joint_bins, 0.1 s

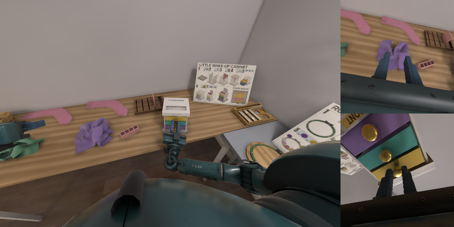R joints 20 23 -68 90 -75 -84 120, 498 -155 120, 92 -35 20, 29 91 29, 19. L joints 79 95 -83 132 48 -43 -129, 464 355 299, 82 -8 -56, -10 -100 1, 30. Torso joints 455. Base. Head -15 44. Camera 108 -21 587, 70 -19 -69, -26 -97 0

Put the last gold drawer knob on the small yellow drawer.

128 125 129 128 130 125 149 0 128 128 128 128 128 128 128 69 128 128 128 128 128 128
